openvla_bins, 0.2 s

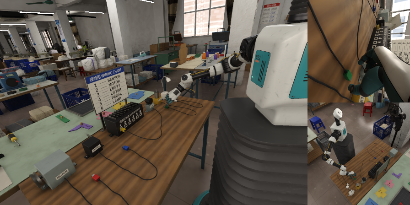R 122 10 1144, -44 59 67, -55 41 -73, 36, tips 15 11 124, 15 82 125, 6 43 74, -9 40 66, -22 39 59. Base. Camera 563, -9 -90 -43

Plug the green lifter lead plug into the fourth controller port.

127 129 128 128 128 128 97 128 128 128 128 128 128 128 128 128 128 128 128 128 128 128 128 128 128
